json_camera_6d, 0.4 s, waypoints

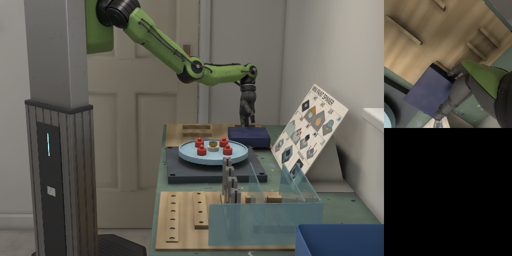R 224 -24 2151, 6 67 -74, -4 74 67, 96, tips 15 -10 124, 24 103 125, 6 103 125, -10 40 66. Base. Camera 627, 1 -96 -27
{"arm": {"position": [0.224, -0.024, 2.151], "rotation": [-0.997, 0.009, -0.076, -0.044, 0.744, 0.666], "gripper": 0.096, "thumb": [0.015, -0.010, 0.124], "index": [0.024, 0.103, 0.125], "middle": [0.006, 0.103, 0.125], "ring": [-0.010, 0.040, 0.066]}, "base": [0.000, 0.000, 0.000]}

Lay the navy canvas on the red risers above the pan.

{"arm": {"position": [0.225, -0.038, 2.143], "rotation": [-0.997, 0.011, -0.076, -0.042, 0.754, 0.656], "gripper": 0.096, "thumb": [0.015, -0.010, 0.124], "index": [0.023, 0.103, 0.125], "middle": [0.006, 0.103, 0.125], "ring": [-0.010, 0.040, 0.066]}, "base": [0.000, 0.000, 0.000]}
